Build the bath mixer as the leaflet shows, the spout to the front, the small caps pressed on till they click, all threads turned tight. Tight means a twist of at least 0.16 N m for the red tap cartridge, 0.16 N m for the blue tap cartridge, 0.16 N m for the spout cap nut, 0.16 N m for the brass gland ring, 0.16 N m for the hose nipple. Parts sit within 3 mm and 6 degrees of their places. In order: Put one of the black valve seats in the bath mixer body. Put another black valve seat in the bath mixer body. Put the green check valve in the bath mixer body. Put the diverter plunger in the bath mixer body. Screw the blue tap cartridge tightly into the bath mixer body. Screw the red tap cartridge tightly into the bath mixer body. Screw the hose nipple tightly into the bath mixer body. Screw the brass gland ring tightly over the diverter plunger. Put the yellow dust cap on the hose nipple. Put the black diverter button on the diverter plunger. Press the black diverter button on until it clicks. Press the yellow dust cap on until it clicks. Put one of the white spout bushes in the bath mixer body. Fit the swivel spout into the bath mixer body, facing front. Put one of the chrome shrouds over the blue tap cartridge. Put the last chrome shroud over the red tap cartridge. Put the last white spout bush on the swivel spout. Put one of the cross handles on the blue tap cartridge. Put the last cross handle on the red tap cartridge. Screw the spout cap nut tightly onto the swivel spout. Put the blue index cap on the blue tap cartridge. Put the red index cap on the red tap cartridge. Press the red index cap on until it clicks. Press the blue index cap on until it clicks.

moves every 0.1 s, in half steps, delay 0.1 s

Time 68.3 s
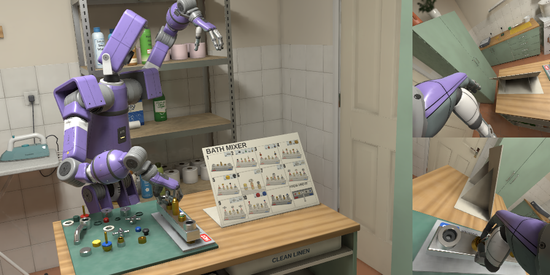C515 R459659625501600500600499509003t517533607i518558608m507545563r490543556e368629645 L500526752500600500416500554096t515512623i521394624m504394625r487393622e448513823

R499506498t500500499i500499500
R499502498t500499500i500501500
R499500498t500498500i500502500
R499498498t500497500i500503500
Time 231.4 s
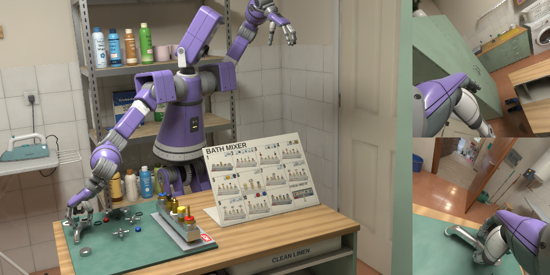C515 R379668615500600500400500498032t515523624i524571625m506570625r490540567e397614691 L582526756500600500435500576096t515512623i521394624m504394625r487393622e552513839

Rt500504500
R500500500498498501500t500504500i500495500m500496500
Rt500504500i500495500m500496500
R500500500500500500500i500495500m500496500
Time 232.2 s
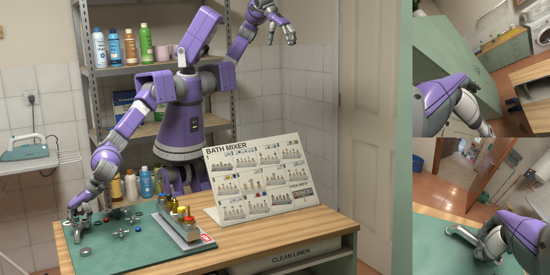C515 R379669615500600500400500497016t515530624i524561626m506562625r490540567e398615691 L582526756500600500435500576096t515512623i521394624m504394625r487393622e552513839

Rt501512497i499494498m500497498r500500498
Rt502523492i498489497m500492496r500500497
Rt503529488i497485495m499488494r500500497
Rr500500497
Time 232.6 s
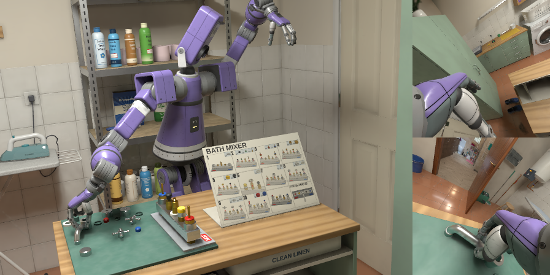C515 R380669615500600500400500497014t515531624i524560625m506561625r490540565e398615691 L582526756500600500435500576096t515512623i521394624m504394625r487393622e552513839

Rt503527489i497485494r500500497
Rr500500497
R500496500r500500497
R503490501497500499500r500501497
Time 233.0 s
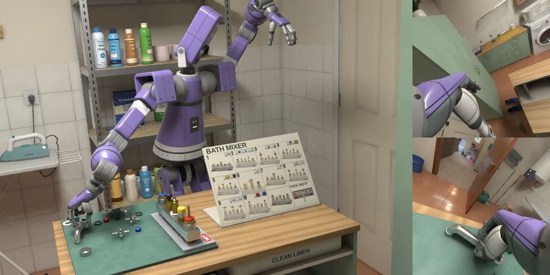C515 R380669615500600500400500497013t515532624i523560625m506560624r490540561e398615691 L582526756500600500435500576096t515512623i521394624m504394625r487393622e552513839

R513478502497494499500
R524466504497488499500m499488495r500501497e478492514
R539454506497482499500
R552450508497474499500
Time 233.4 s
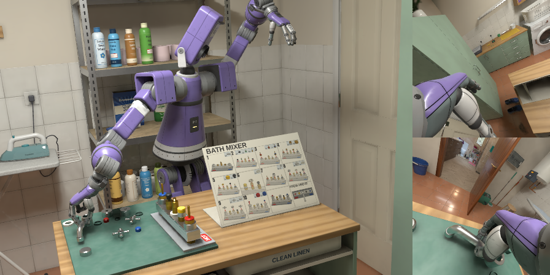C515 R382665615500600498400500493013t515532624i523560625m506560624r490541558e395614693 L581526756500600500435500576096t515512623i521394624m504394625r487393622e552513839

R560448510497470499500r500501499
R565446510497470499500
R566444508499468498500
R566446508501468497500
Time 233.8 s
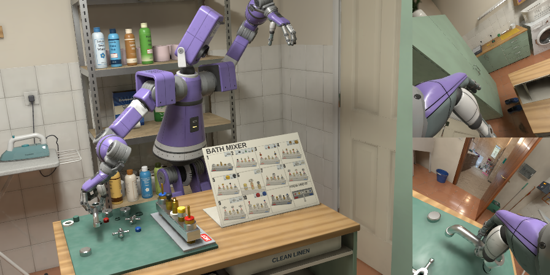C515 R395653617501600496404499472013t515532624i523560625m505560625r490542556e391613696 L581526756500600500435500576096t515512623i521394624m504394625r487393622e552513839

R566446508502468499500
R565448507500468500500
R564448508500470500500e497482488
R557454509502472499500e498480485
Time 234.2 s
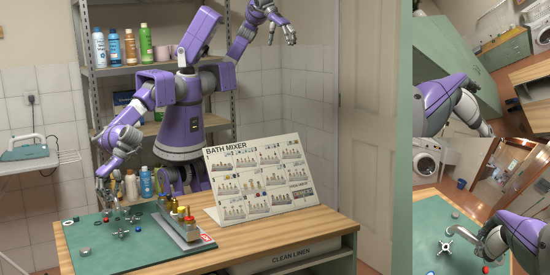C515 R410642619502600496414499449013t515532624i523560625m505560625r490542556e390611695 L581526756500600500435500576096t515512623i521394624m504394625r487393622e552513839

R546460507501476497500e500484488
R536470506501482497500
R524478501500488500500
R514488501500494500500
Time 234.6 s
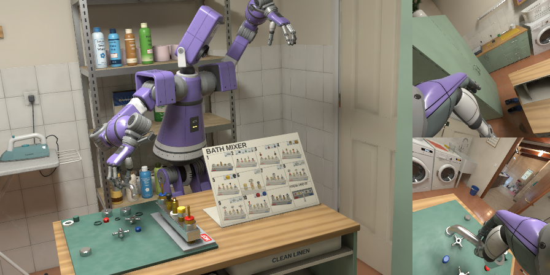C515 R420633620503600497424500435013t515532624i523560625m505560625r490542556e390607692 L581526756500600500435500576096t515512623i521394624m504394625r487393622e552513839

R507494500
R504496502500498500500
R501498502
hold
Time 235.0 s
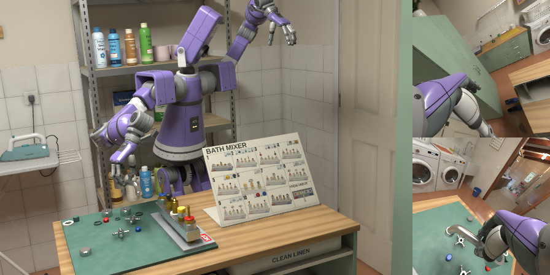C515 R423631620503600497426500432013t515532624i523560625m505560625r490542556e390606691 L582526756500600500435500576096t515512623i521394624m504394625r487393622e552513839

hold
B499498500
B498493500
B496486500
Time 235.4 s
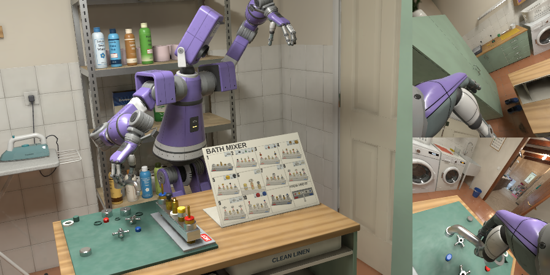C515 R422631620503600497427500432013t515532624i523560625m505560625r490542556e390606691 L581526756500600500435500576096t515512623i521394624m504394625r487393622e552513839

B494479500
B493473500
B492469500
B491467500
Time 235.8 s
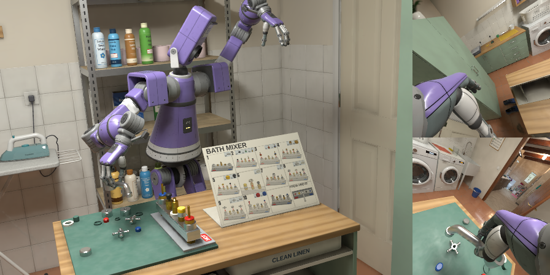C515 R413631616503600497427500432013t515532624i523560625m505560625r490542556e382606688 L572526751500600500435500576096t515512623i521394624m504394625r487393622e544513835

B491468500
B492470500
B493474500
B494480500
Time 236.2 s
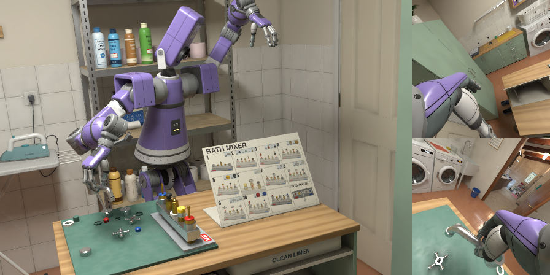C515 R400632610503600497427500432013t515532624i523560625m505560625r490542556e369606681 L558526745500600500435500576096t515512623i521394624m504394625r487393622e531513829

B496486500
B498493500
hold
hold
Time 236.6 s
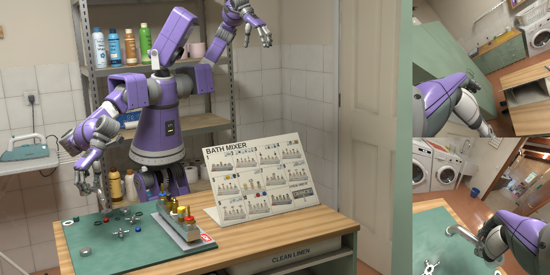C515 R394632607503600497427500432013t515532624i523560625m505560625r490542556e362606678 L553526742500600500435500576096t515512623i521394624m504394625r487393622e525513826

hold
hold
hold
R513500502500494500500
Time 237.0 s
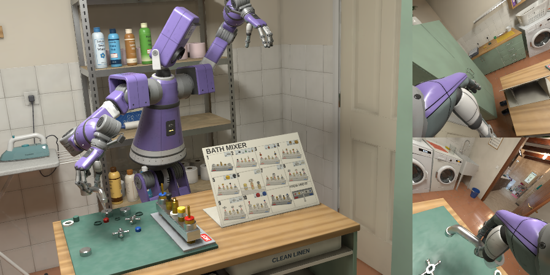C515 R395631608503600497427500432013t515532624i523560625m505560625r490542556e363606678 L554526743500600500435500576096t515512623i521394624m504394625r487393622e525513826

R528500504500486500500
R544498506500480500500
R555500509499474498500
R567500510499466498500
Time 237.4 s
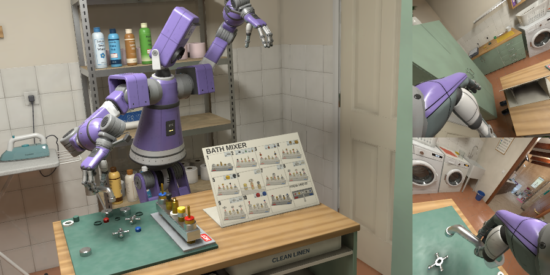C515 R402632608503600497435500424013t515532624i523560625m505560625r490542556e364607678 L554526743500600500435500576096t515512623i521394624m504394625r487393622e525513826

R575500510500464500500
R575500510500464500500
R575502510499464498500
R577502511499462498500
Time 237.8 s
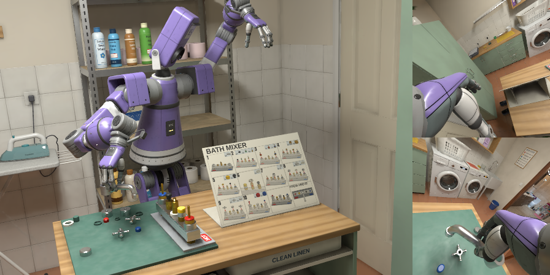C515 R418632611504600498458500409013t515532624i523560625m505560625r490542556e367608675 L554526743500600500435500576096t515512623i521394624m504394625r487393622e525513826

R575500510501462497500
R575500510502464499500
R575502510500464500500
R575502510499464498500
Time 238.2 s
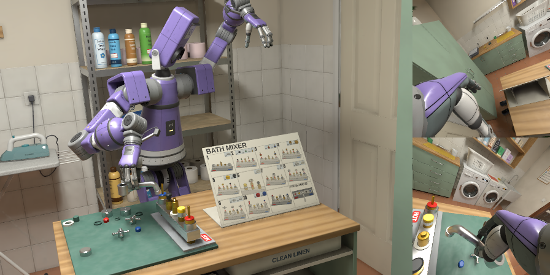C515 R435633613504600499485500401013t515532624i523560625m505560625r490542556e373609672 L554526743500600500435500576096t515512623i521394624m504394625r487393622e525513826

R575500510499464498500
R575500510500464500500
R575500510502464499500
R576502509501462497500
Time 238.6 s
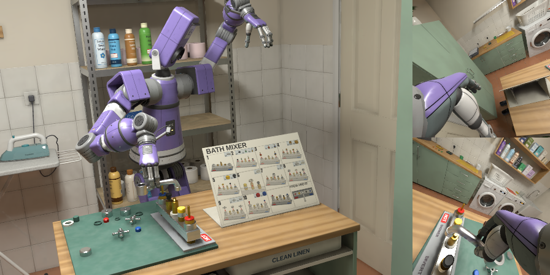C515 R452633615504600500513500401013t515532624i523560625m505560625r490542556e381612669 L554526743500600500435500576096t515512623i521394624m504394625r487393622e525513826

R575502510499464498500
R570502511500466500500
R566504508500468500500
R554508507499474498500
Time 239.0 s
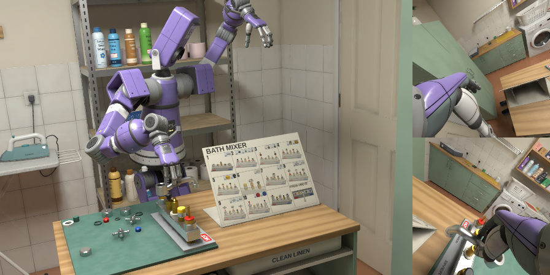C515 R468634617504600502539500408013t515532624i523560625m505560625r490542556e390613666 L554526743500600500435500576096t515512623i521394624m504394625r487393622e525513826

R539508506501482497500
R522508505501488497500
R508508502
R503506501
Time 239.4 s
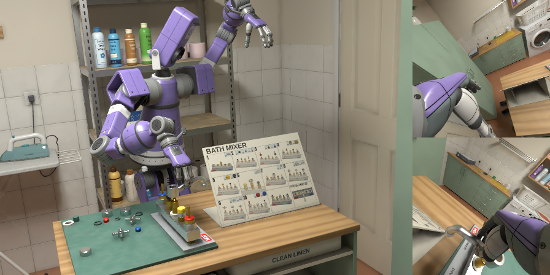C515 R475636618504600502550500414013t515532624i523560625m505560625r490542556e396614666 L554526743500600500435500576096t515512623i521394624m504394625r487393622e525513826

R500502500500500500500
hold
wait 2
R502504499500502500500
R503510501
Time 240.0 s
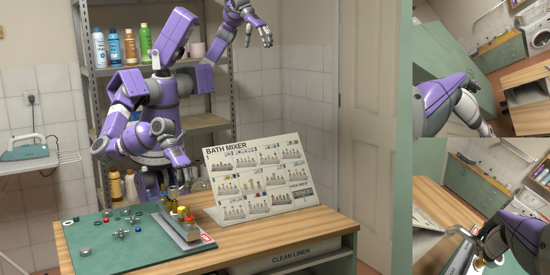C515 R475637618504600502551500414013t515532624i523560625m505560625r490542556e396615666 L554526743500600500435500576096t515512623i521394624m504394625r487393622e525513826

R503518501
R501524502500502500500
R501522502
R500514500
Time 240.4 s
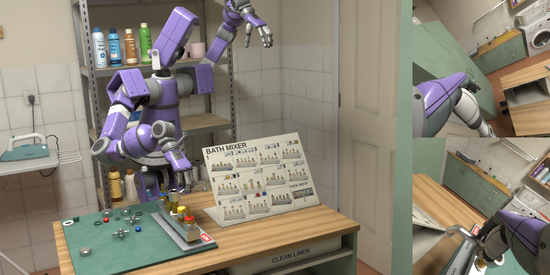C515 R476641618504600502549500413013t515532624i523560625m505560625r490542556e396616667 L554526743500600500435500576096t515512623i521394624m504394625r487393622e525513826

R500506500
hold
hold
Rt502526489r500501500
